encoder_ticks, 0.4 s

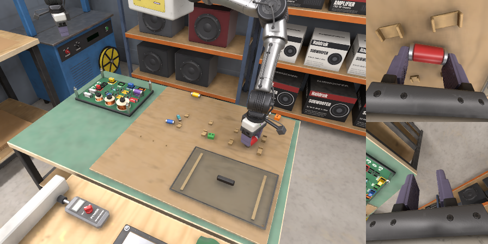R joints 75 79 -87 131 -100 83 -106, 360 -360 228, 0 0 -100, -38 -93 -1, 32. L joints 54 87 -99 76 101 -46 64, 301 700 41, 0 0 -100, 98 -19 0, 57. Torso joints 510. Base. Camera 1029 918 744, -60 -46 -66, -60 80 0
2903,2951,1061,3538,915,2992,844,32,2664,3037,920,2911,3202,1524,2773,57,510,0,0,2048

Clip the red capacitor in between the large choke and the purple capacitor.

2903,2951,1061,3539,915,2991,844,32,2668,3043,924,2918,3197,1516,2775,47,511,0,0,2048
